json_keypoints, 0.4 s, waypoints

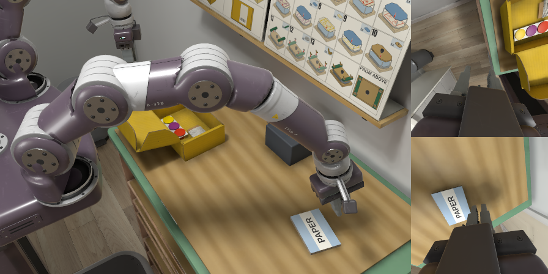R 568 -454 78, 26 -7 -96, 93 -25 27, 10. L 374 250 172, 1 0 -100, -44 -90 -1, 41. Base. Camera 56 -812 814, 34 66 -67, 86 -51 -6
{"right": {"points": [536.0, -444.8, 193.7, 553.8, -450.1, 74.3, 581.2, -457.5, 82.3]}, "left": {"points": [373.0, 249.9, 292.2, 360.2, 223.0, 172.0, 387.0, 277.7, 172.4]}, "base": [0.0, 0.0, 0.000]}

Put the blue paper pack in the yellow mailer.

{"right": {"points": [524.7, -443.5, 229.7, 501.6, -437.9, 104.1, 585.4, -459.0, 118.4]}, "left": {"points": [372.7, 250.3, 292.3, 360.0, 223.2, 172.1, 386.7, 277.9, 172.4]}, "base": [-0.1, 0.0, 0.000]}
